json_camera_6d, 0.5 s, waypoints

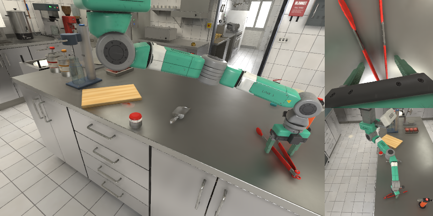R 488 179 675, -4 86 52, 100 8 -6, 85. Base. Camera 493, 4 -86 -51
{"arm": {"position": [0.488, 0.179, 0.675], "rotation": [0.089, -0.510, 0.855, 0.995, 0.081, -0.055], "gripper": 0.085}, "base": [0.000, 0.000, 0.000]}

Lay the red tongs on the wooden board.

{"arm": {"position": [0.489, 0.179, 0.675], "rotation": [0.089, -0.510, 0.855, 0.995, 0.079, -0.056], "gripper": 0.046}, "base": [0.000, 0.000, 0.000]}
